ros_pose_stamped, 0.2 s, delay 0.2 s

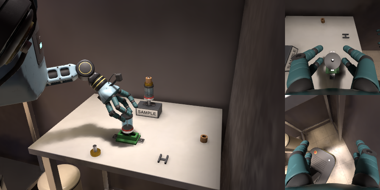R 280 -193 818, 50 38 -78, 46 -88 -14, 112, tips 19 -66 131, 19 66 131, -19 66 131, -19 -66 131. L 371 179 984, 56 -48 -67, -65 -76 0, 48, tips 19 34 131, 19 -31 131, -19 -33 131, -19 33 131. Base. Camera 139 -546 1401, 34 84 -42, 93 -38 -2
right_pose: {position: {x: 0.2799, y: -0.1928, z: 0.8178}, orientation: {x: -0.921, y: -0.204, z: -0.300, w: 0.142}}
right_gripper: {position: 0.1117}
right_thumb: {thumb_x: 0.0186, thumb_y: -0.0658, thumb_z: 0.1312}
right_index: {index_x: 0.0186, index_y: 0.0657, index_z: 0.1312}
right_middle: {middle_x: -0.0186, middle_y: 0.0657, middle_z: 0.1312}
right_ring: {ring_x: -0.0186, ring_y: -0.0657, ring_z: 0.1312}
left_pose: {position: {x: 0.3705, y: 0.1792, z: 0.9841}, orientation: {x: 0.858, y: -0.317, z: 0.380, w: 0.140}}
left_gripper: {position: 0.0482}
left_thumb: {thumb_x: 0.0186, thumb_y: 0.0336, thumb_z: 0.1307}
left_index: {index_x: 0.0186, index_y: -0.0308, index_z: 0.1306}
left_middle: {middle_x: -0.0186, middle_y: -0.0328, middle_z: 0.1308}
left_ring: {ring_x: -0.0186, ring_y: 0.0334, ring_z: 0.1308}
base: {forward: 0.0000, left: 0.0000, turn_left: 0.000}

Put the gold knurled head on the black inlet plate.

right_pose: {position: {x: 0.2797, y: -0.1927, z: 0.8179}, orientation: {x: -0.921, y: -0.204, z: -0.300, w: 0.142}}
left_pose: {position: {x: 0.3694, y: 0.1792, z: 0.9890}, orientation: {x: 0.855, y: -0.335, z: 0.374, w: 0.130}}
left_gripper: {position: 0.0516}
left_thumb: {thumb_x: 0.0186, thumb_y: 0.0318, thumb_z: 0.1306}
left_index: {index_x: 0.0186, index_y: -0.0319, index_z: 0.1309}
left_middle: {middle_x: -0.0186, middle_y: -0.0330, middle_z: 0.1308}
left_ring: {ring_x: -0.0186, ring_y: 0.0329, ring_z: 0.1308}
base: {forward: 0.0001, left: -0.0001, turn_left: 0.000}
